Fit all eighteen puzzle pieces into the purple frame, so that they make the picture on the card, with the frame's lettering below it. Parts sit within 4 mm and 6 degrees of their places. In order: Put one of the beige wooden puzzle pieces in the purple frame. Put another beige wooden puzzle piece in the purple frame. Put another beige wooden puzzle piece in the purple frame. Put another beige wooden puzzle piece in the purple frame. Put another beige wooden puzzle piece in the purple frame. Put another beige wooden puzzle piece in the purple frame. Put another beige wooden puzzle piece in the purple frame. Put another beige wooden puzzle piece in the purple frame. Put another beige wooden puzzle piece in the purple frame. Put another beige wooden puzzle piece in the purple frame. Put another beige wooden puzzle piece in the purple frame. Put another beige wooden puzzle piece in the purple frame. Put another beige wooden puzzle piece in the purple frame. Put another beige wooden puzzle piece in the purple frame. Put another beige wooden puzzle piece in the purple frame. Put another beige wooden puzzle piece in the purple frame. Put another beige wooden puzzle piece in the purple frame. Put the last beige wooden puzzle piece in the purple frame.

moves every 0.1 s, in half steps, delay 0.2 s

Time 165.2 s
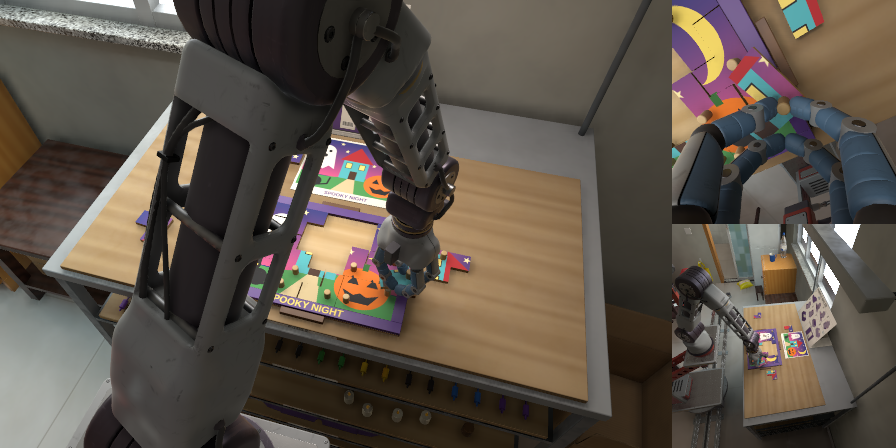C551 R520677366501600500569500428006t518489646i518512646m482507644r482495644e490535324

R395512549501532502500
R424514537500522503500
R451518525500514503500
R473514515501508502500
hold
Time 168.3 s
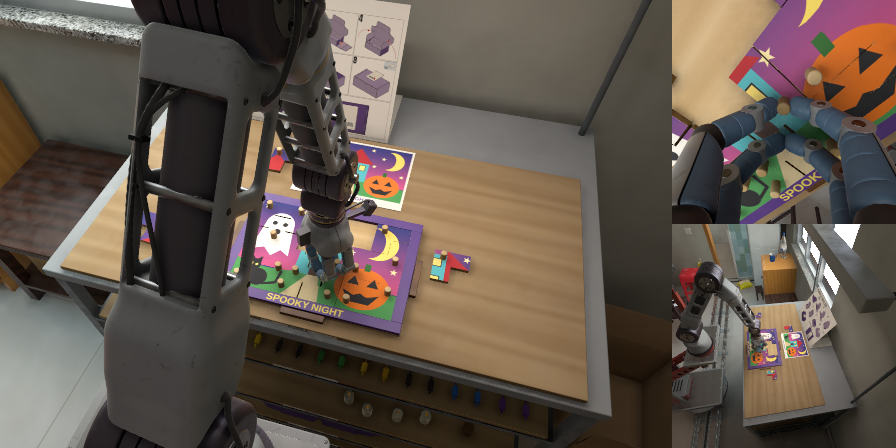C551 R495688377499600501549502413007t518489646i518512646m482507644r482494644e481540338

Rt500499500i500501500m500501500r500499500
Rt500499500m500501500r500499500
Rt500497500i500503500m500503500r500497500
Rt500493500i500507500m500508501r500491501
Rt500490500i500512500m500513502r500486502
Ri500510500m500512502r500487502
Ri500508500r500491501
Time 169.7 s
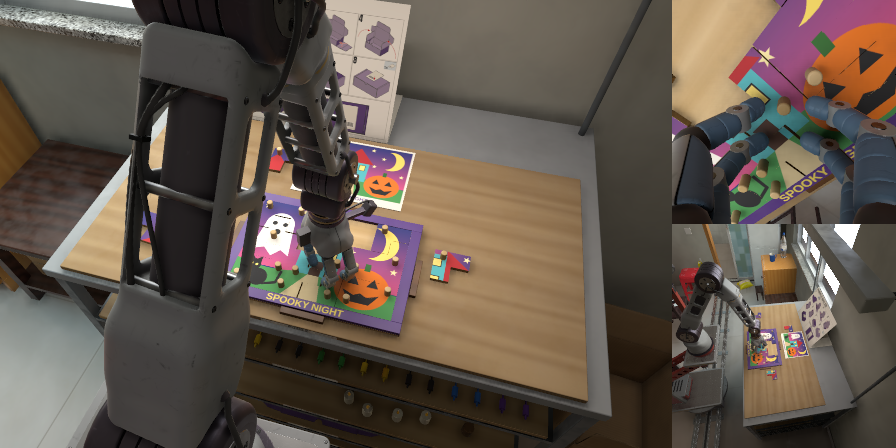C551 R495688377499600501549502413034t518476646i518527646m482524646r482477647e481540338

R503466500500498500500
R516462500500490500500
R531466500500476500500
R562474500499454498500
R591484503499434498500
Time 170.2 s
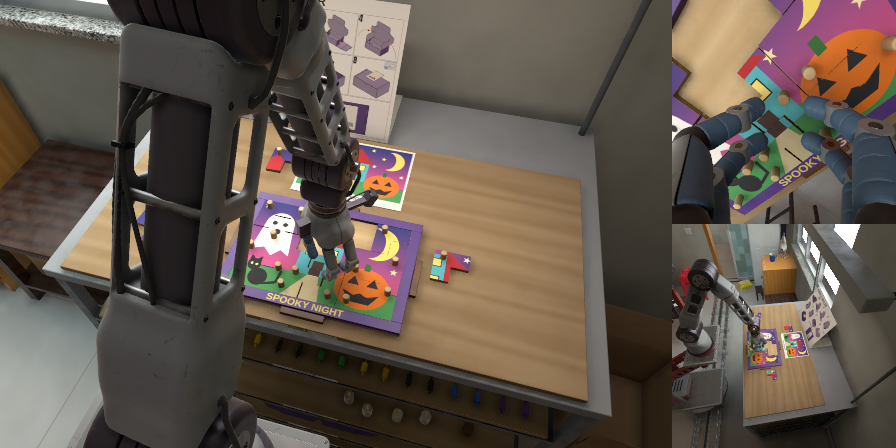C551 R497681377499600502553502415032t518476646i518524646m482524646r482476646e480536331

R619492505499416498500
R632498505499404498500
R643504509499396498500
R644508510499396498500
R628512510499408498500
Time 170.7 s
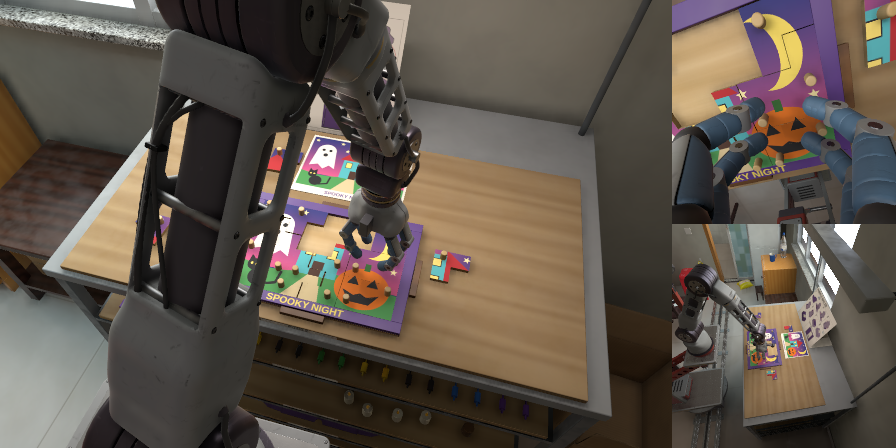C551 R522678378499600501594501465032t518476646i518524646m482524646r482476646e494540331

R604514510500424497500
R570520509500446497500
R544520505500466497500
R518514503500484497500
R508506501
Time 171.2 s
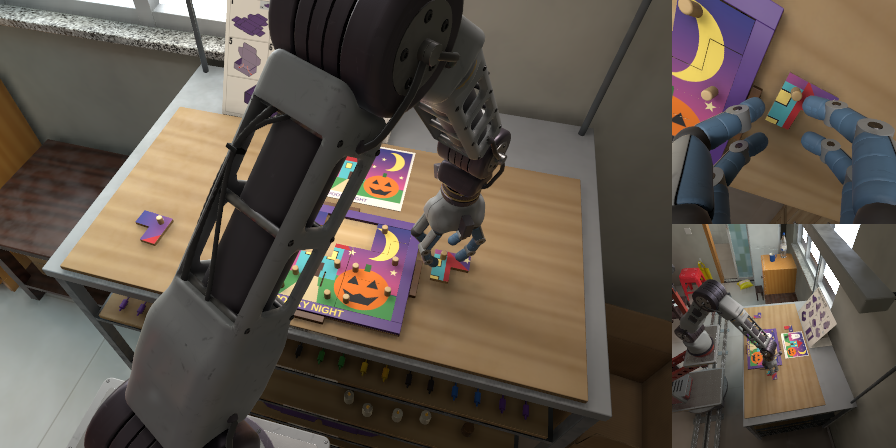C551 R549681380500600500596500529032t518476646i518524646m482524646r482476646e507548334

R501500502500500500500
R500500500
R500500500500500500500
R499506498t500503500i500497500m500498500r500503500
R500516500t500504500i500496500m500496500r500505500
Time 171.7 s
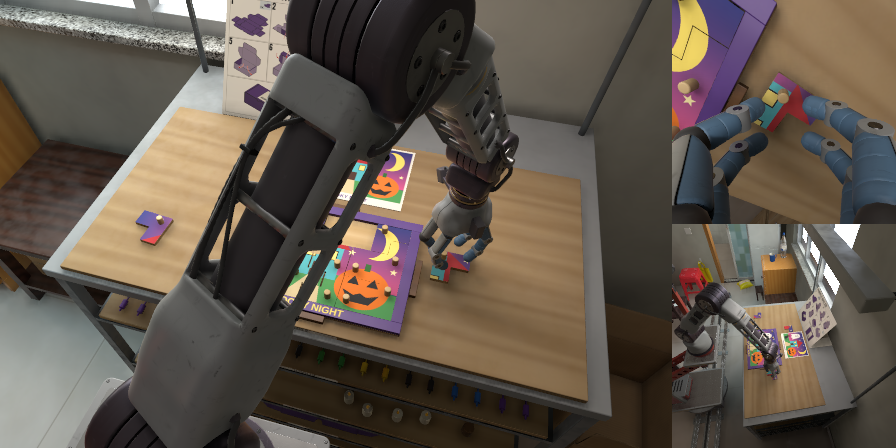C551 R550682380500600500594500533032t518476646i518524646m482524646r482476646e508549335

R500526500t500504500i500496500
R500530500t500504500i500496500m500496500r500505500
R500526500t500504500i500496500m500496500r500505500
R500518500t500504500i500496500r500505500
R500510500t500504500i500496500m500496500r500505500
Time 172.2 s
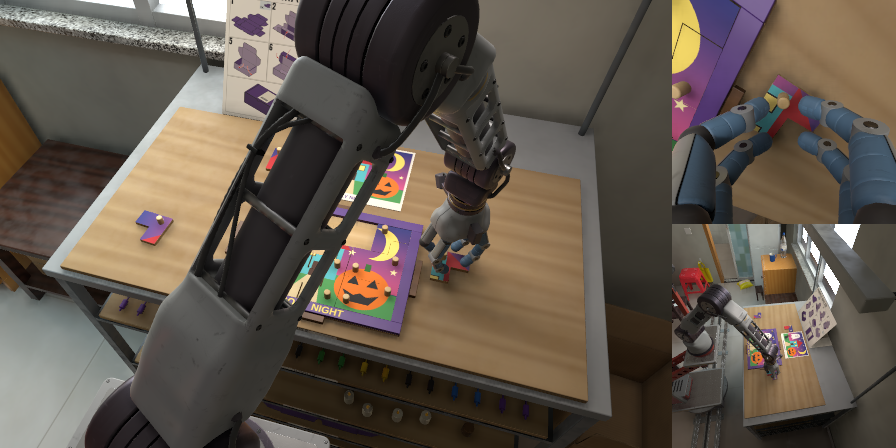C551 R550687380500600500594500533022t518481646i518520646m482520646r482482646e510552337

Rt500504500i500496500m500496500r500505500
Rt500504500i500496500r500505500
Rt500504500i500496500m500496500
Ri500496500m500496500
Rt500499500i500501500
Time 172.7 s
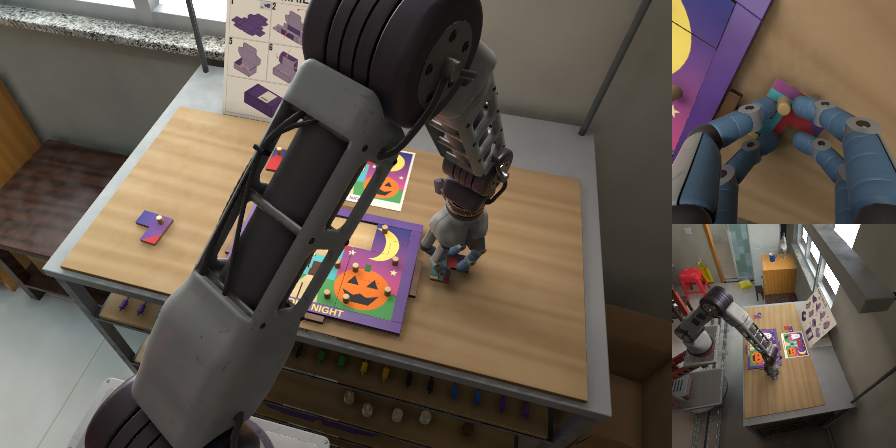C551 R550689380500600500594500533011t518487646i518514646m482515646r482489647e510553337

Rt500502499i500497499m500499500r500502499
Rt500505498i500492497m500495498r500507497
Rt500509497i500487495m500491496r500512495
R500498500t500509496i500486494m500490495r500511495
R500488500t500509496m500492496r500509496
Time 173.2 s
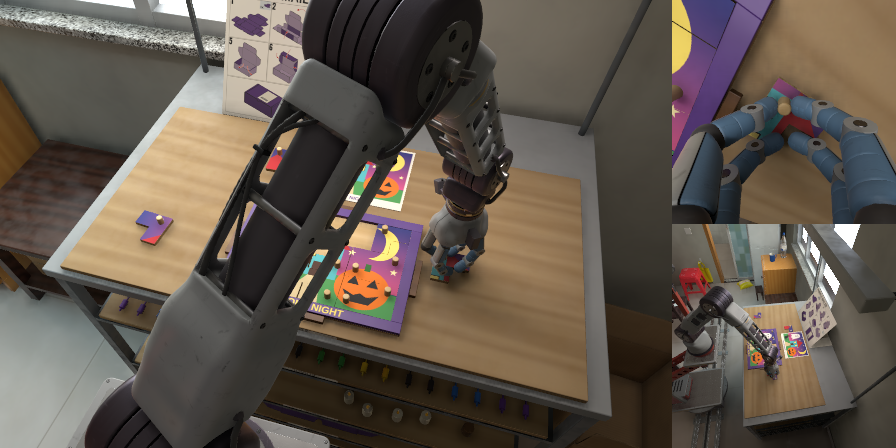C551 R550689380500600500594500533007t518489646i518513646m482509645r482495644e510553337

R500474500m500492497
R500462500i500487495
R500456500
R491460502500492500500t500506498i500491497m500496499r500504499
R478468505500482500500t500504499i500495498m500499500r500500501
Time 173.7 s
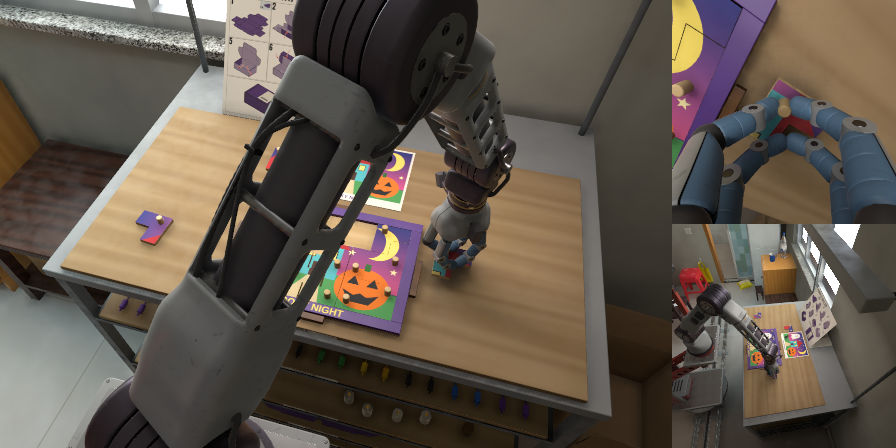C551 R550683380500600500594500533006t518490646i518512646m482508645r482496644e508549335

R451478510500460500500
R425486513500442500500m500499499r500501499
R399494519498422501500i500494498
R387498524498412501500
R377500527500406500500i500493498m500498499r500502499
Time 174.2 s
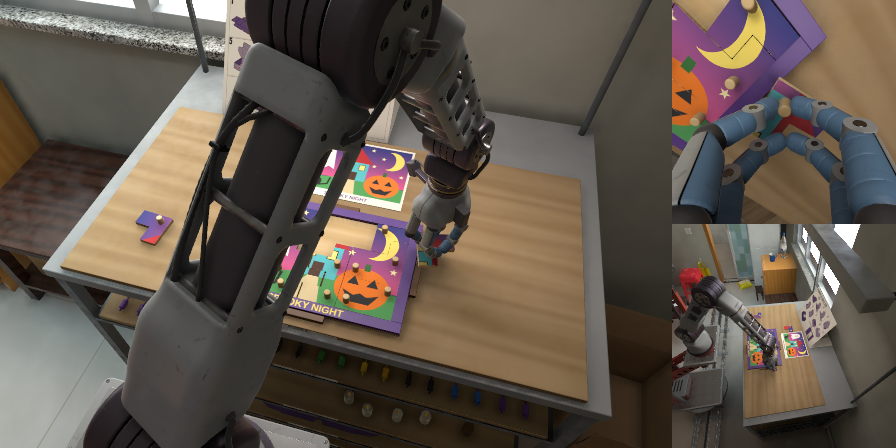C551 R536677383500600500575500566007t518489647i518513646m482509645r482495645e499544334

R374500527500406500500t500505498i500492497m500497499r500503499
R371502529500406500500t500506497i500490496m500495498r500505498
R374504530498406501500t500507497i500489496m500494498r500506498
R387508527500418503500t500508496i500488495m500493497r500507497
R407512520500434503500t500509496i500487494m500492496r500508496
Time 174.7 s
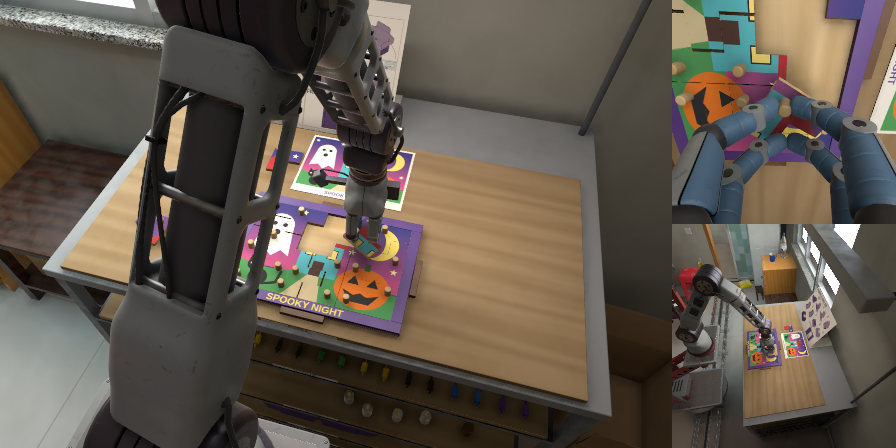C551 R505678390501600500504500600007t518489646i518513646m482509645r482496644e483540337

R435516513501456502500
R460516508500472500500t500506498i500491497m500496499r500504499
R481512505500486500500t500503499i500495498m500499500r500500501
Rr500501500
R500500500r500501499
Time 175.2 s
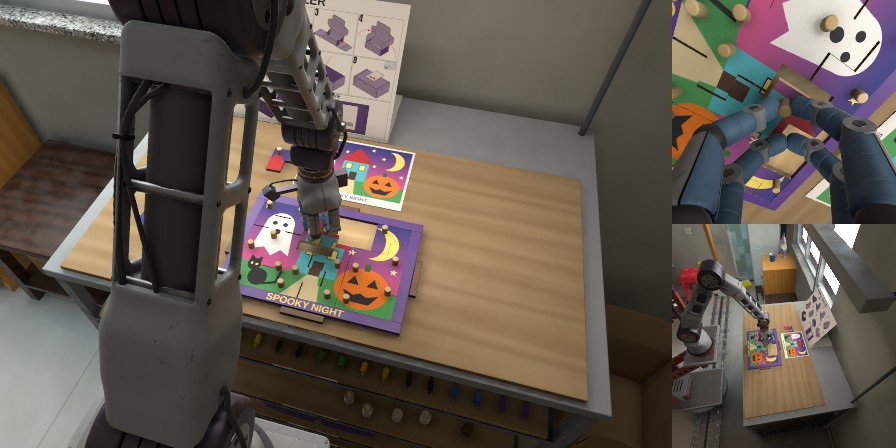C551 R490681393501600500467500594007t518489646i518512646m482509645r482496645e476541341

Ri500494498
hold
hold
R494506499505500488500
R486512499508502475500
R483516498508502478500t500505498i500493498r500502499
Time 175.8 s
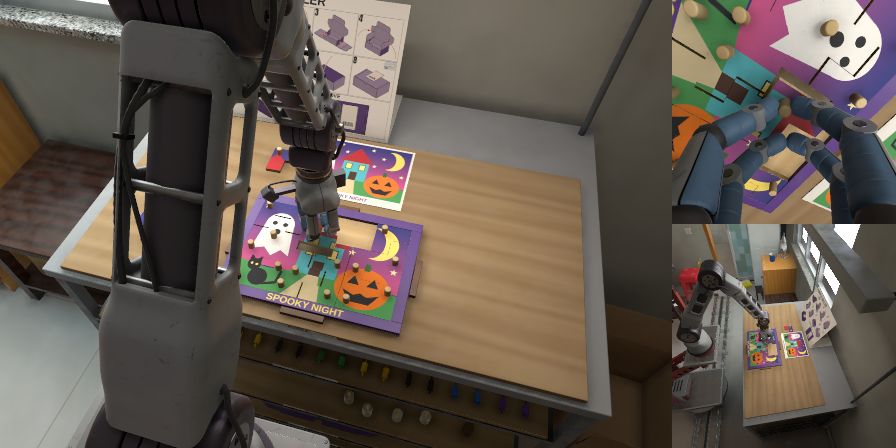C551 R490681393501600500467500594007t518489647i518513646m482509645r482495645e475541341

R490518501505500488500t500504498i500494498
R497516500
R497512500
R499506498
R497504500
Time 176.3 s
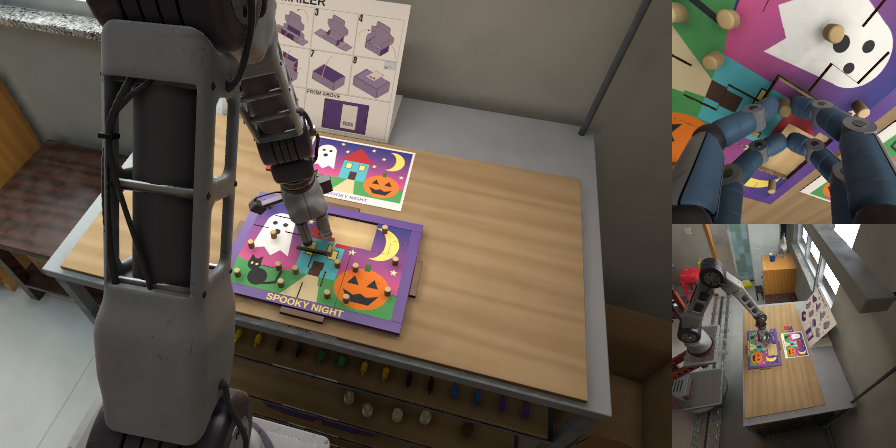C551 R488685393514599505467500594007t518489646i518513647m482509645r482495645e471542343

R500508500495500507500
R504512502492500512500
R504512502493502511500
hold
hold
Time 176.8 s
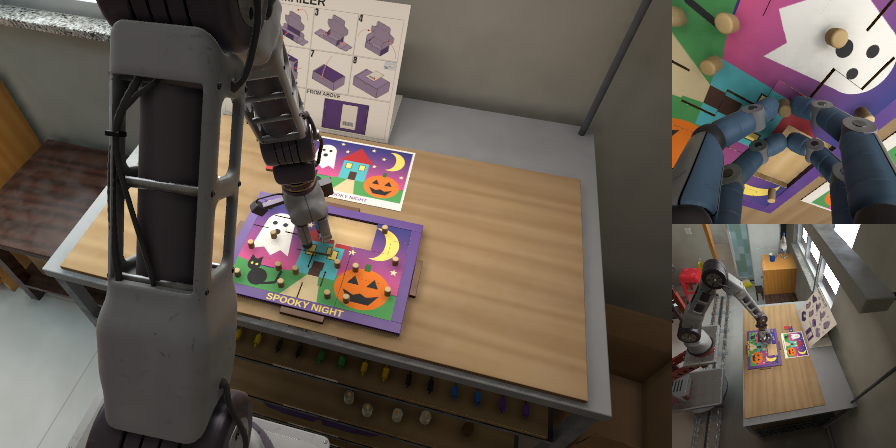C551 R488687393509600501467502594007t518489646i518513647m482509645r482495645e473544345

R502500499
hold
hold
hold
Rt500502499i500497499m500499500r500501500
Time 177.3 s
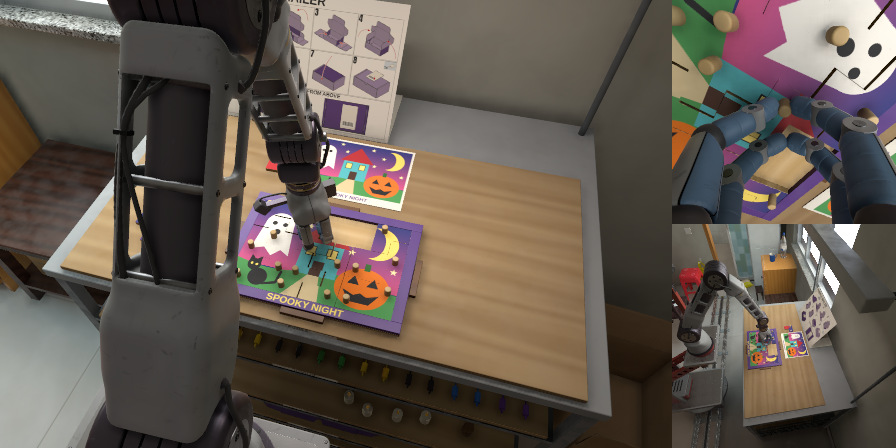C551 R488688393508600501468502595007t518489646i518513646m482509645r482495645e473544346

Rt500499500i500499500m500499500r500501500
Ri500501500m500501500r500499500
Ri500501500
Rt500499500i500502500m500502500r500498500
Rm500502500r500498500
Rt500495500i500505500m500505500r500494500
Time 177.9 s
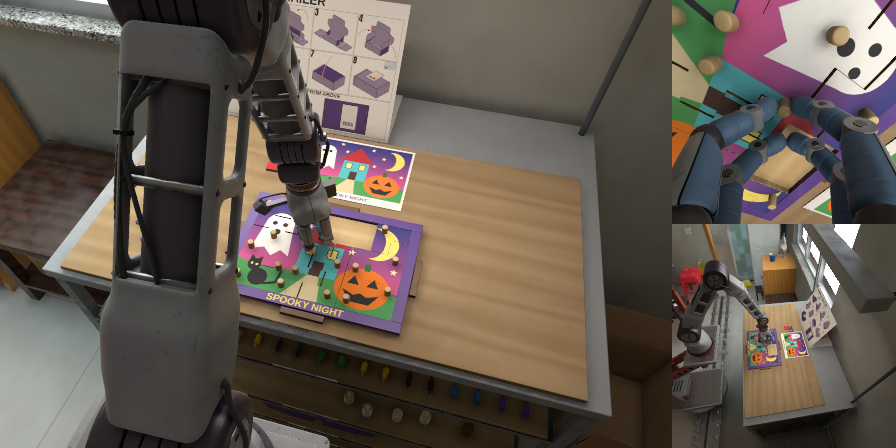C551 R488688393508600501468502595011t518487646i518514647m482510645r482494645e473544346

Rt500492500i500508500m500510501r500487501
Rt500490500i500509500m500512501r500485501
Ri500506500m500509501
Rr500493501
hold
Rm500501500
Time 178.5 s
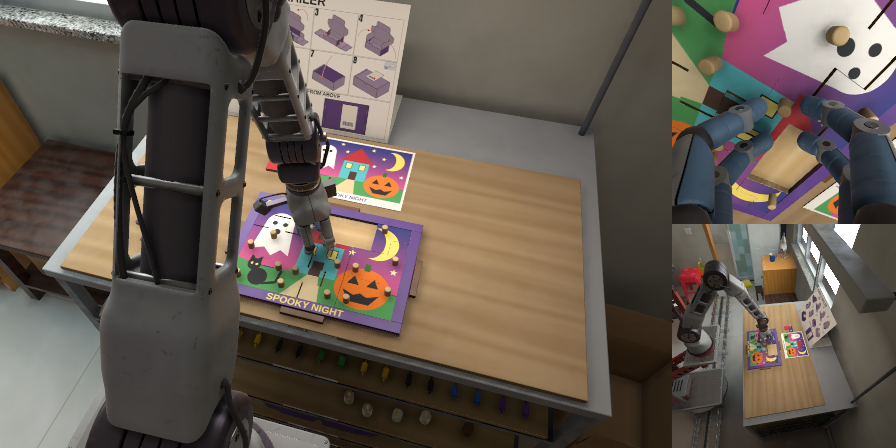C551 R488688393508600501468502595030t518477647i518523647m482522646r482479646e473544346

R500502500r500499500
R500496500
R500488500r500499500
R500476500
R500468500
R498464507500504500500
R494464518500512500500
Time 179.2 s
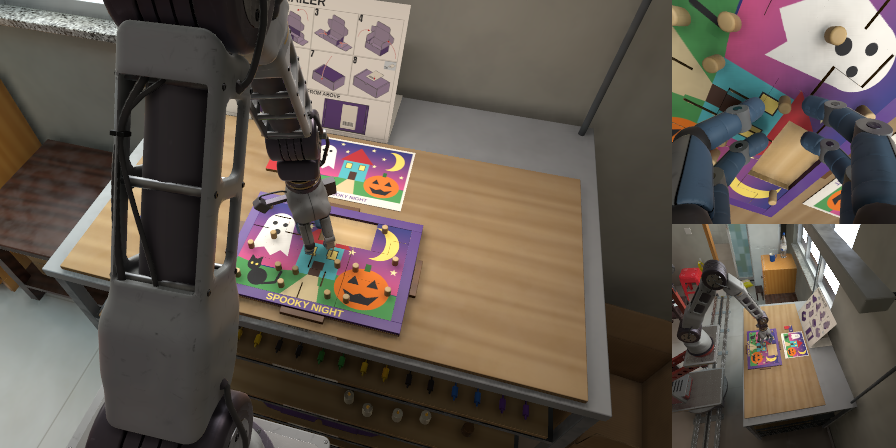C551 R488685393508600501468502595031t518476647i518524647m482523646r482476646e473541343

R489472540501528502500
R483478567500550503500
R475490591501568504500
R467496611501582504500
R462500617502588506500
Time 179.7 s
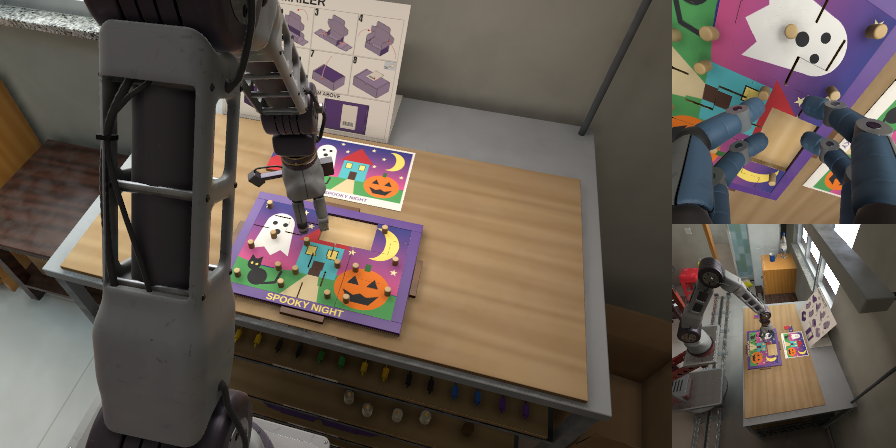C551 R485677402507600499492501600031t518476647i518524647m482523646r482476646e470543345

R459502623504592505500
R458502621504592505500
R455508624505592503500
R458512613505584503500
R463516596504572502500
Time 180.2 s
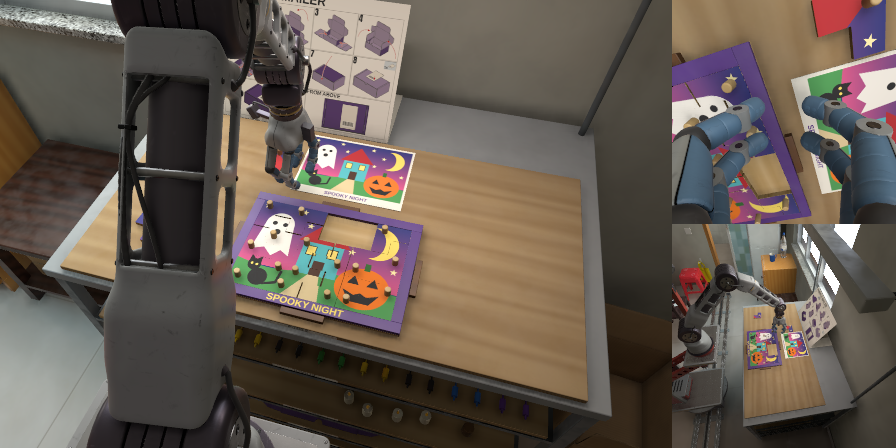C551 R475677432502600497563501578031t518476647i518524647m482523646r482476646e467557362

R474518571504554502500
R482522547503534500500
R492516525503518500500
R496510511
R500502503
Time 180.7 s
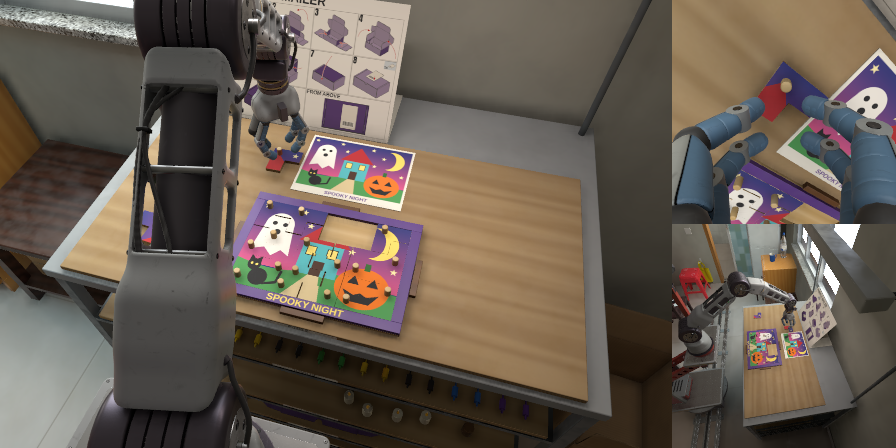C551 R468682451500600499592500539031t518476647i518524647m482523646r482476646e464570371

hold
hold
R500500500500502500500
hold
R500506500t500503500i500496500m500497500r500503500
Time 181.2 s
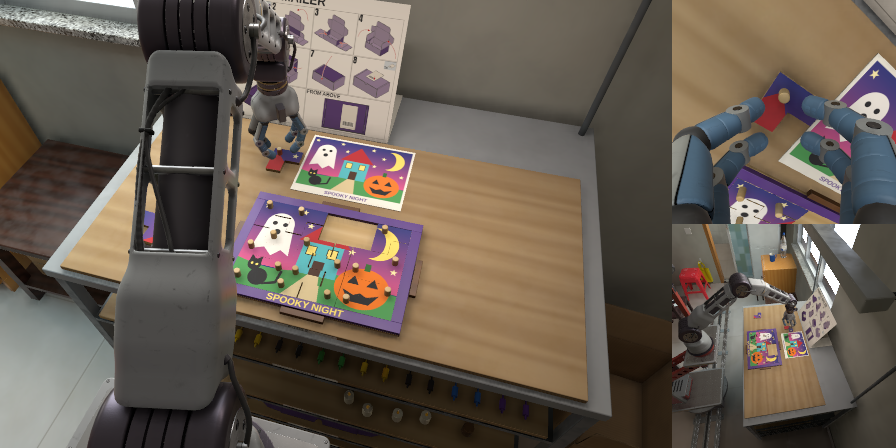C551 R468682452500600500593500537031t518476647i518524647m482523646r482476646e464570372

R502518499500502500500t500505500i500495500m500496500r500505500
R502526499i500495500
R500528500500502500500t500505500i500495500m500496500r500505500
R500524500t500505500i500495500m500496500r500505500
R500518500t500505500i500495500m500496500
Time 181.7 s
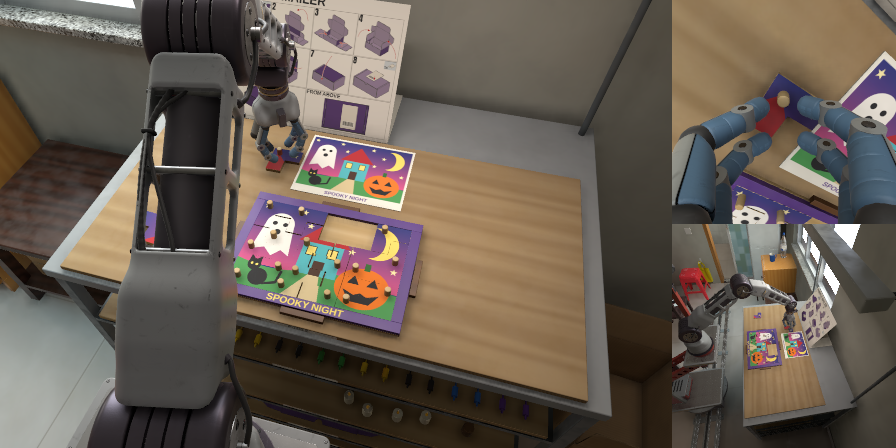C551 R468687452500600500593500536021t518481646i518519647m482520646r482481646e464572373

R500510500t500505500i500495500m500496500r500505500
Rt500505500i500495500m500496500r500505500
Rt500504500i500496500m500496500r500505500
Rt501500500i500499500m500496500
Rt500502499i500497498m500499499
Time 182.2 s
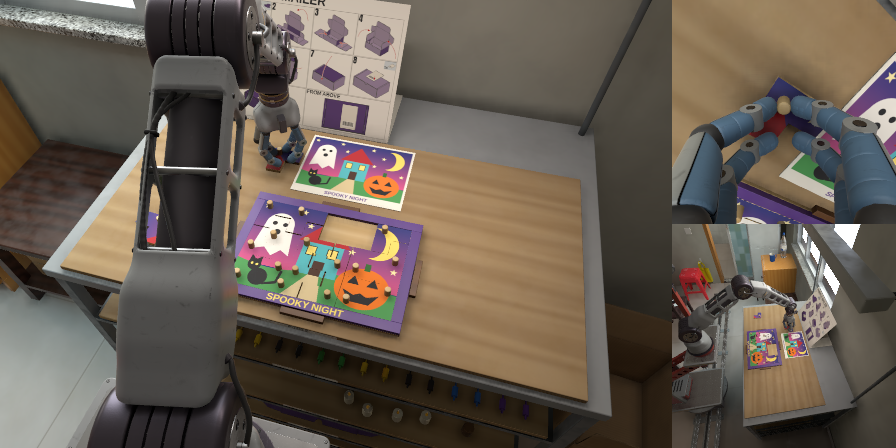C551 R468689452500600500594500535009t518488647i518513647m482514646r482488647e464573374

Rt500505498i500491497m500495498r500505498
Rt500509496i500487494m500491495r500510495
Rt500510496i500486494m500490496r500511495
Rt500510496i500486494m500492497
R501498502
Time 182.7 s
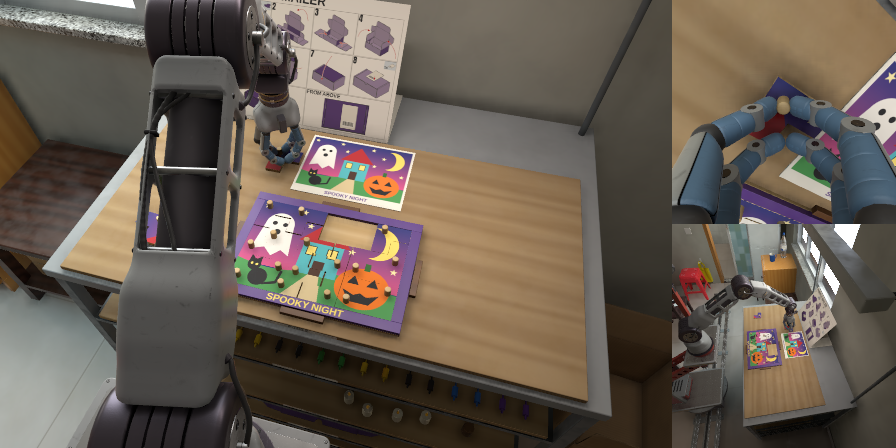C551 R468689452500600500594500535007t519488646i518512646m482507643r482495644e464573374

R501486502
R500474500
R500460500
R500456497
R507460489
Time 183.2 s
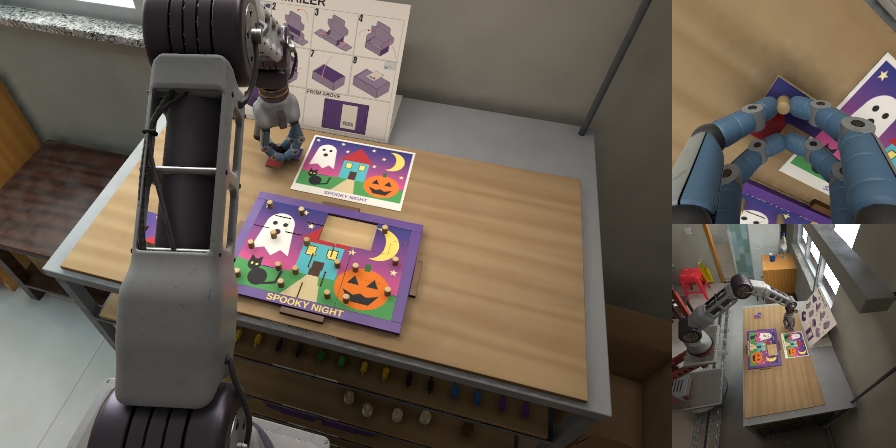C551 R468685452500600500594500535006t519489646i518512646m482507644r482495644e464571372

R514470476
R528480456
R540486433
R552492412500502500500
R559496402
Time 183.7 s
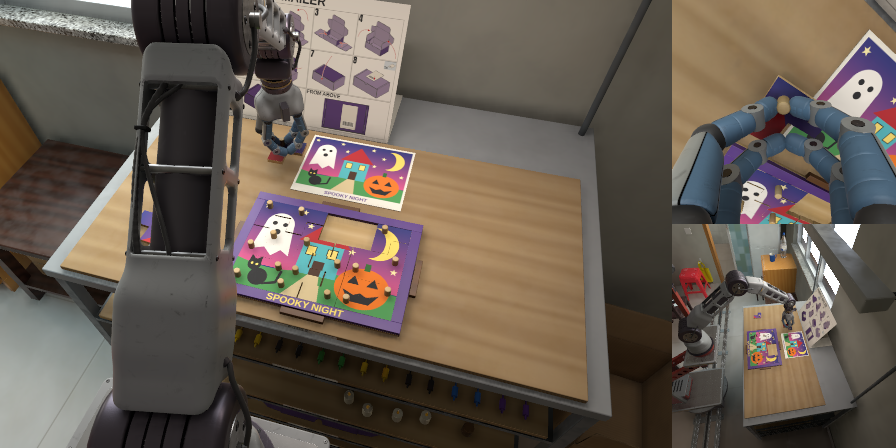C551 R473678444500600500594500535006t519489646i518512646m482507644r482495644e467562366

R562500396
R564500395
R562502394
R560504398
R552510412
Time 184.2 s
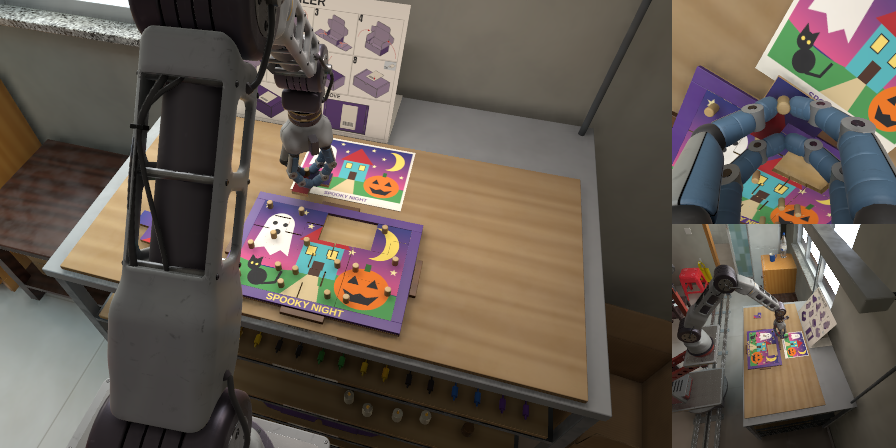C551 R488677418500600501594500535006t519489646i518512646m482507644r482495644e474549352

R542512431
R528514453
R518514469
R508510485
hold
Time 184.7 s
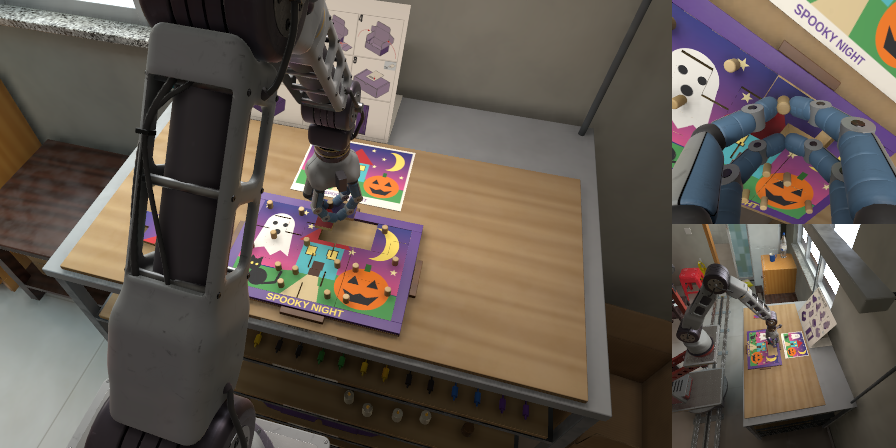C551 R498680402500600500594500535006t519489646i518512646m482507644r482495644e480545345

hold
R498498501500502500500
hold
hold
R504510502493500501500
R507518502487500503500
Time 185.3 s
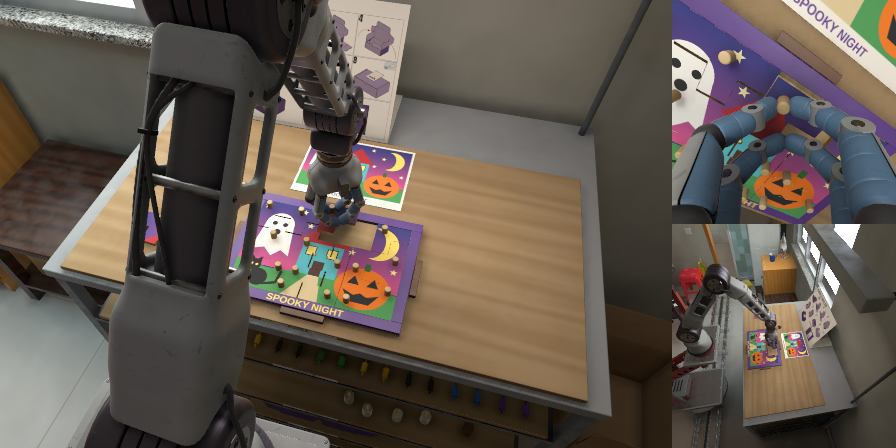C551 R498681402500600500594500534006t519489646i518512646m482507644r482495644e480545345

R507524502488500505500
R503518500t500510496i501487495
R500516500
R500512500
R501508502
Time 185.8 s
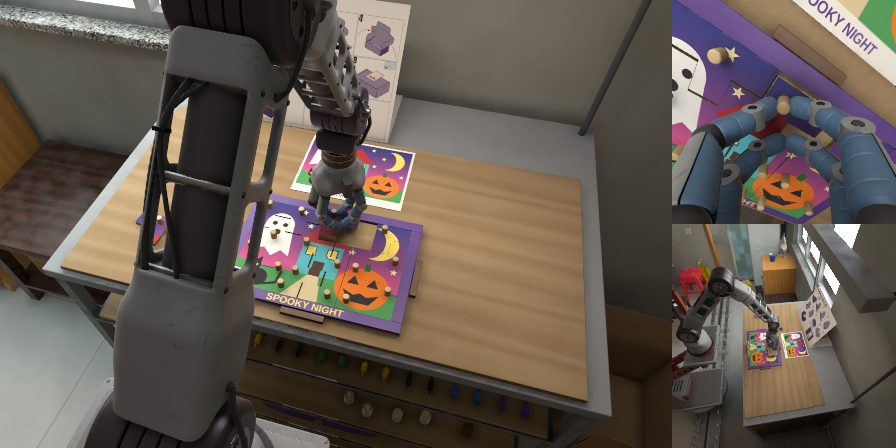C551 R499685402498600494594504534006t519489646i518512646m482507644r482495644e482549350

R501506504
R500506503504500499500
R499508498510500497500
R496506498
R496504501i501486494
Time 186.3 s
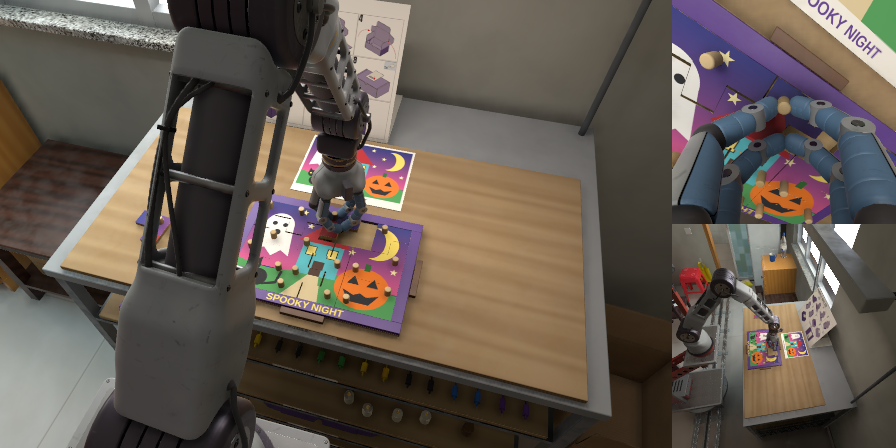C551 R499687402498600495594503534006t519489646i518512647m482507644r482495644e482549350

Ri501486494
R500502500i501486494
Ri501486494
Ri501486494
Ri501486494
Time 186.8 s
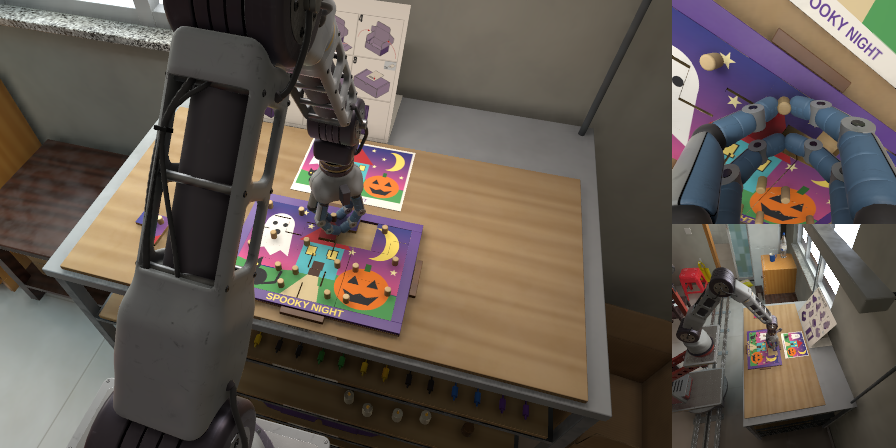C551 R498688402499600498594501534006t518489646i518512647m482507644r482495644e482549350

Ri501486494
Ri501486495
Rt500505498i501493498m500497499r500503499
Rt500499500i500499500m500499500r500501500
Ri500501500m500501500r500499500
Rt500499500
Rm500501500r500499500
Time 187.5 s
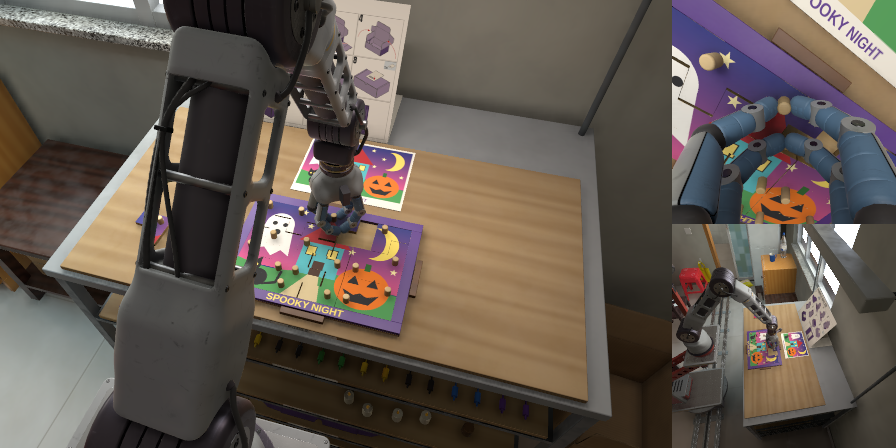C551 R498688402499600498594501534009t518488647i518513647m482508644r482494645e482549350

Rt500499500i500501500m500501500r500499500
Rt500495499i500505499m500505500r500495500
Rt500491500i500508499m500511501r500488501
Rt500490500i500509500m500514502r500486502
Ri500507500r500488502
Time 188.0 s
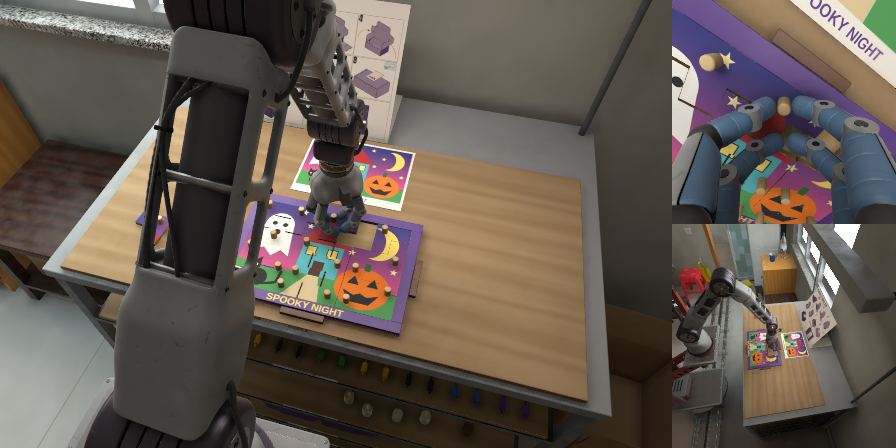C551 R498688402499600498594501534018t518483646i518517646m482512644r482489645e482549350

hold
Rr500496501
Rr500498500
hold
R499496498r500499500
R499488498
R500476500
